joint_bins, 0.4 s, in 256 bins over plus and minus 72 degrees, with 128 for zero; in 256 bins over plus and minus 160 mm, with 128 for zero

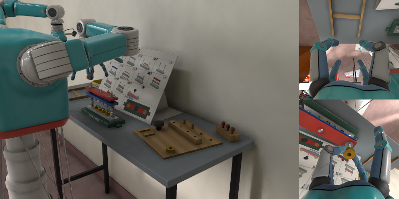R joints 98 9 -67 85 -87 96 -160, 352 96 167, -1 0 -100, 26 97 -1, 23, tips 0 -18 122, 76 0 122, 0 18 122, -75 0 122. L joints 112 100 -98 128 -69 85 2, 334 367 219, 0 -1 -100, 70 -71 0, 67, tips 0 40 123, 40 0 123, 0 -40 123, -41 0 123. Torso joints 396. Base. Camera -266 -1102 506, 59 74 -32, 78 -62 -1

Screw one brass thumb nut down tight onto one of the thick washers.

125 128 126 129 126 126 118 17 128 128 128 128 128 128 128 128 128 128 128 128 128 128 128 128 128 128 128 135 128 128 128 128 128 128 128 128 128 128 128 128 128 128 128 128
